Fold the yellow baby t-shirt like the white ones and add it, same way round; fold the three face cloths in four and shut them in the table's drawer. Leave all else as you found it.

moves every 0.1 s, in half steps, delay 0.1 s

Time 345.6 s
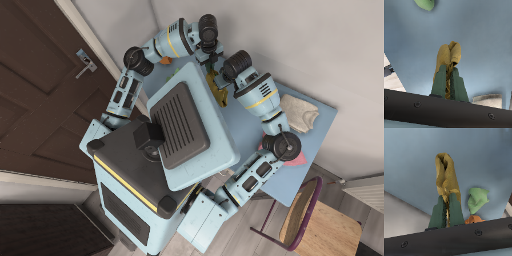C567 R519675372485595529411500454007e561657297 L507676396501600497589501546008e432644388

R533500507506520503500e515502483 L550502516504520502500
R531502507508520501500 L547502514504518502500
R533502507508518501500 L547504514506518501500
R531502507506518503500 L545504514506518501500
R520500504 L529502509
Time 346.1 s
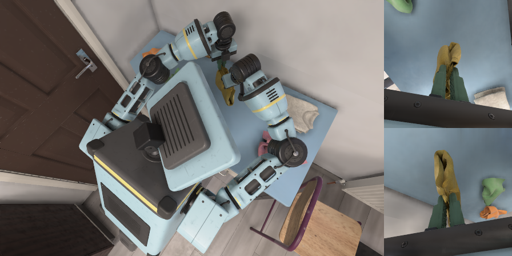C567 R528676374488592537405500470007e565658292 L520676400499600500595501530008e450644377

L510500503502504500500
hold
hold
hold
hold
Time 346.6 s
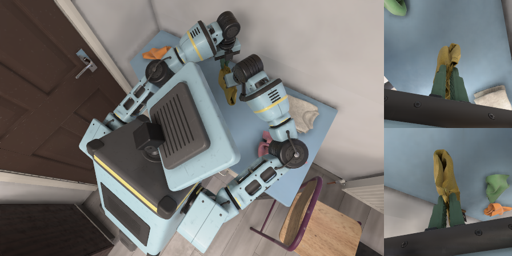C567 R530676375489592538404499473007e566659291 L522676401499600501596501527008e456645370

hold
hold
R498500500 L498500500
R496500502 L496500502 B500499499
R492500505 L492500505 B501497499
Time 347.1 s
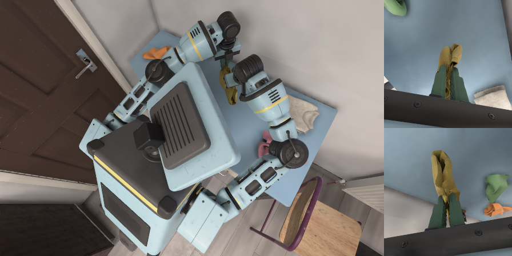C567 R529676375489592538404499473007e566659291 L522676401499600501596501527008e456645371

R488500505 L488500505 B502496498
R487500507 L484500505500498500500 B502494497
R481500510500500500500 L479500510 B502493496
R477500510500498500500 L475500510500498500500 B503492495
R473500512 L471500511 B503491494
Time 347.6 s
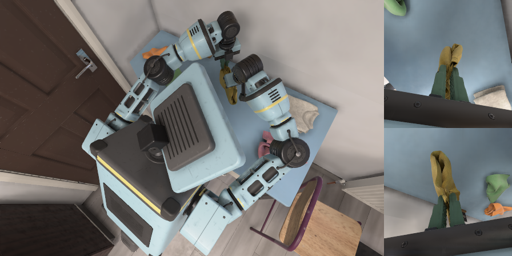C567 R529676375489592538404499473007e567658291 L522676401499600501596501527008e454645375

R471500517500498500500 L467500515500498500500 B504489494
R465500517500496500500 L463500515 B504488494
R463500515 L461500515500498500500e458494530 B504487493
R461500517500498500500 L459500518498496500500 B504486492
R459500518502498500500e480490520 L455498518 B505486491
